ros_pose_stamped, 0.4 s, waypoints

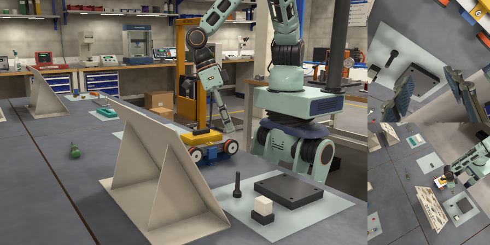R 427 127 171, -19 37 -91, -62 -76 -18, 60. Base. Camera 1074 888 442, -52 -82 -26, -84 54 0
pose: {position: {x: 0.4267, y: 0.1270, z: 0.1711}, orientation: {x: -0.927, y: 0.311, z: 0.152, w: 0.146}}
gripper: {position: 0.0596}
base: {forward: 0.0000, left: 0.0000, turn_left: 0.000}

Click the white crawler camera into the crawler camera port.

pose: {position: {x: 0.4676, y: 0.2413, z: 0.1706}, orientation: {x: -0.988, y: 0.124, z: 0.066, w: 0.059}}
